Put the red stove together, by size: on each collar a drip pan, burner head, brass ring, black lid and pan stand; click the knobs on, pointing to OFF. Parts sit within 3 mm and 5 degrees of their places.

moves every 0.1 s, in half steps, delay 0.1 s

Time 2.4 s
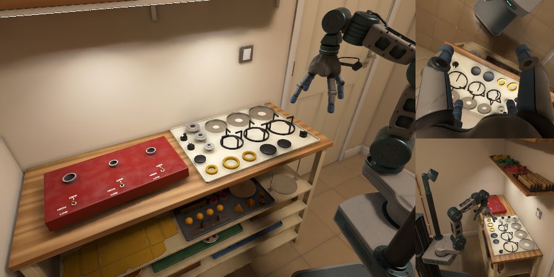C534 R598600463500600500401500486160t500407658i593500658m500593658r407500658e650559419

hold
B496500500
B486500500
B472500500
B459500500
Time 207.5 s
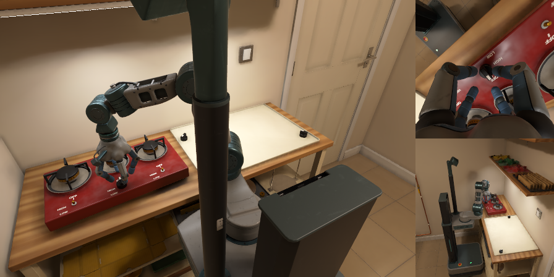C534 R417646417499600500440500580049t500466658i535500657m500534657r466500658e487564417

R542460581500450500500t500509497i486500496m500486496r514500495
R547470594502446499500t500498501i502500502m500503502r496500502
R552480601502440499500
R553486602502438499500m500507502r493500502
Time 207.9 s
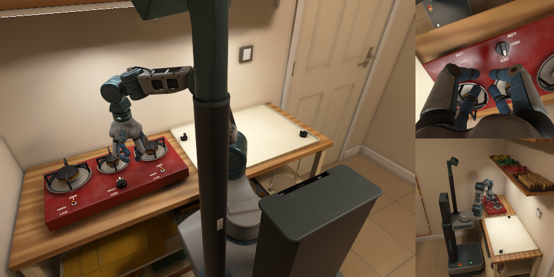C534 R426639434499600500415499552037t500471656i527500656m500527656r473500656e496562421

R553492602500438500500
R550498602500436500500i502500500m500501500
R550504602502434499500
R553506602502434499500
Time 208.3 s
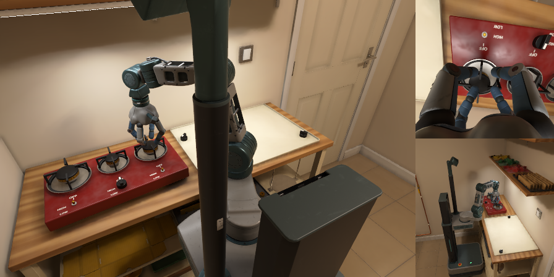C534 R437637456499600499400499509045t500468658i532500658m500532657r468500657e503563426

R553510602502434499500
R550514602502434499500
R550518602502436499500
R549522600500438500500
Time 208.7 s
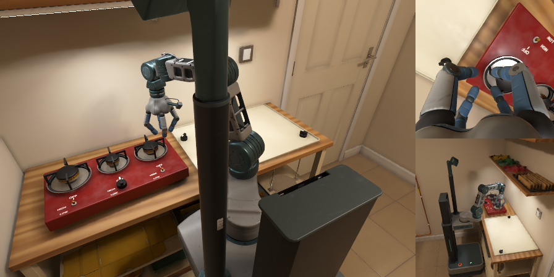C534 R447639475500600499405500468045t500468658i532500658m500532657r468500657e505565433

R550528598501440502500
R547534594503442500500
R541536582503446500500
R534540569503450500500
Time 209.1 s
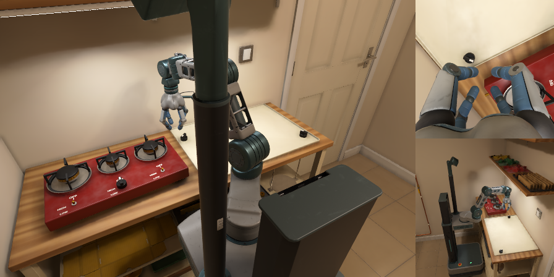C534 R459646498500600499431500427045t500468658i532500658m500532657r468500657e506569443

R525542551503454500500e505528534
R519540536502462499500
R510534520500476500500
R503528510
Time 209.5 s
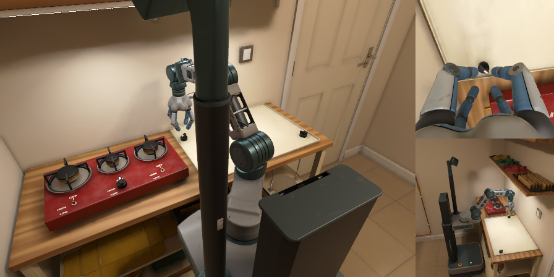C534 R464654508500600499456500410045t500468658i532500658m500532657r468500657e506575451

hold
R502504499
hold
hold
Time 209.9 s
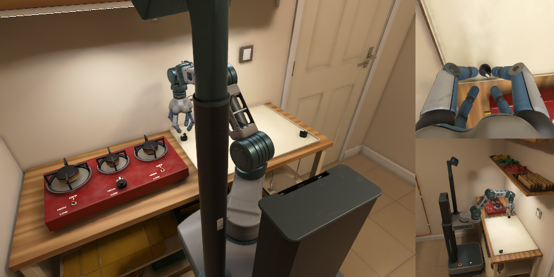C534 R464657508500600500458500409045t500468658i532500658m500532657r468500657e506576452

hold
R500518500500498500500
R499538498500496500500
R499546498500496500500
R499540498t500501500i499500500m500499500
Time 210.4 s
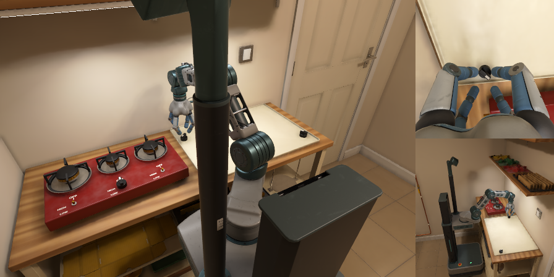C534 R464661508500600500459500409045t500468658i532500658m500532657r468500657e506577453

R500532500t500506498i490500497m500490497r509500497
R500522500t500501500i498500500m500499500r501500500
R500512500t500508497i488500495m500488495r512500496
Rt500498501i503500501m500503501r497500502
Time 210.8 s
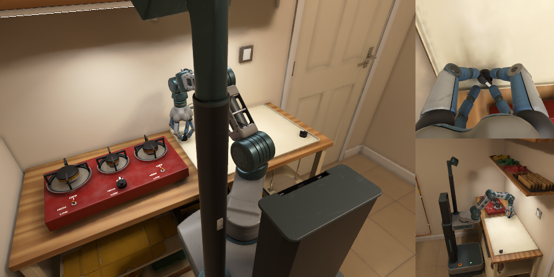C534 R464668508500600500460500408036t500472657i527500656m500527656r473500656e505579454

R500500500
Ri501500502r500500502
R500500500500498500500i498500501
Rr505500500
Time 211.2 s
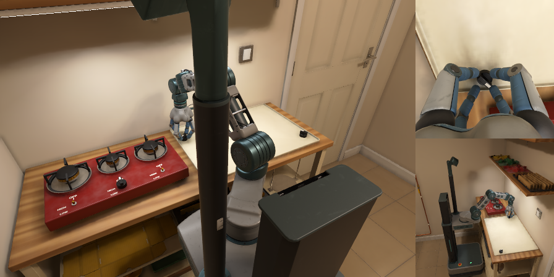C534 R464668508500600500460500408040t500470657i528500657m500529657r472500657e505579454

Ri496500500r505500500
Ri496500500r505500500
Ri496500500r505500500
Ri496500500r505500500
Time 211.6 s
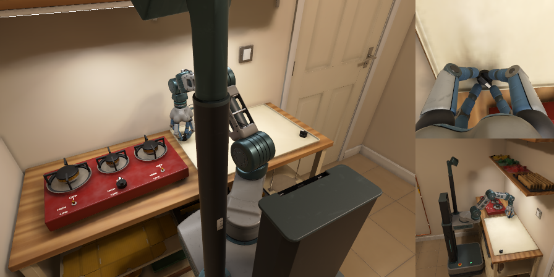C534 R464668508500600500461500408041t500470657i523500657m500530657r478500657e505579454

Ri496500500r505500500
Ri495500500r499500500
Ri495500500r499500500
Ri494500500
Ri494500499
Ri493500499
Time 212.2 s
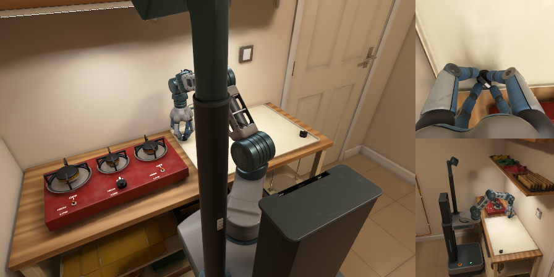C534 R464668508500600500461500408041t500470657i518500658m500530657r479500658e505579454

Ri494500499
Rt500505498i493500496m500494498r508500496
Rt500514494i480500487m500480491r522500488
Rt500522489i469500477m500468483r534500478
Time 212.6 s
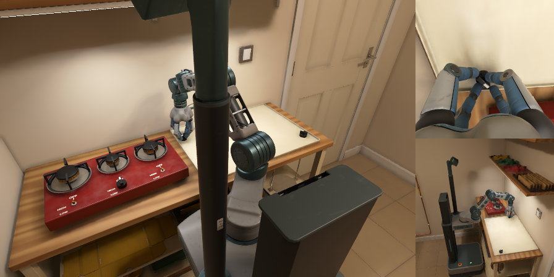C534 R464668508500600500461500408039t500471657i514500658m500529657r479500658e505579454

Rt500521489i465500474m500470482r537500475
hold
hold
R500476500
R498448497500502500500
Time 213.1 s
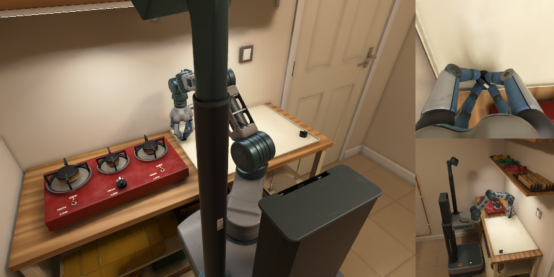C534 R464668508500600500461500408029t500475655i515500657m500523655r480500658e505579454

R490420487500514500500
R480408473500528500500
R462412449500538500500
R444426424500542500500
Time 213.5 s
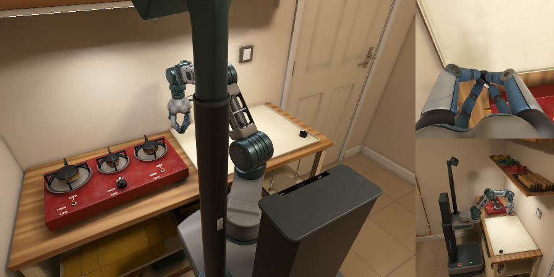C534 R462653506499600500452500412029t500475655i515500657m500523655r480500658e506574450

R432442408499546498500
R429454403499550498500
R428464402499552498500
R426468400500554500500
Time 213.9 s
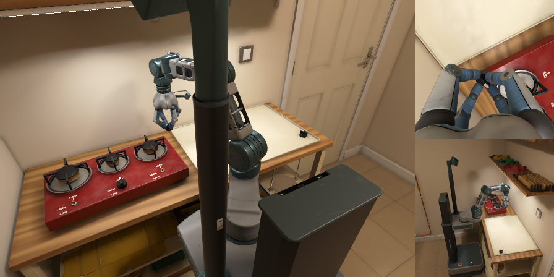C534 R449640488500600501426500433029t500475655i515500657m500523655r480500658e503568440

R425474399498556501500
R424480397498558501500e469498471
R424484397497560500500
R424486397498560501500
